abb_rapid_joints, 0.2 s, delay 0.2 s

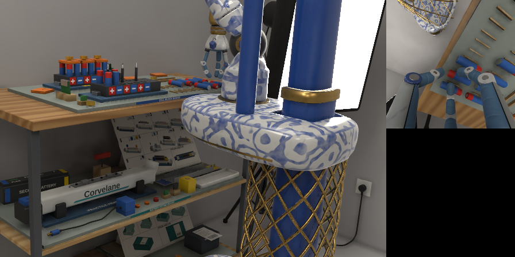R joints -22 38 -74 120 45 58 -76, 367 -222 932, -1 0 -100, 100 -1 -1, 30, tips 0 -23 147, 20 11 147, -20 12 147. Torso joints 519. Base. Camera -839 1209 1186, 65 -72 -24, -73 -68 5
MoveAbsJ [-21.7,38.4,-73.6,119.7,44.8,57.6,-75.6], vmax, fine, tool0;
g_MoveTo 29.8;
Set_thumb [0.0,-22.7,146.6];
Set_index [20.1,11.1,146.8];
Set_middle [-19.9,11.6,147.0];
Set_torso [518.9];
Set_base [0.0,0.0,0.0];

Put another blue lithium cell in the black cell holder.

MoveAbsJ [-14.5,41.5,-66.5,119.8,49.2,53.3,-80.4], vmax, fine, tool0;
g_MoveTo 30.5;
Set_thumb [0.0,-23.3,147.3];
Set_index [20.3,11.1,146.8];
Set_middle [-20.2,11.7,147.1];
Set_base [0.1,0.0,0.0];
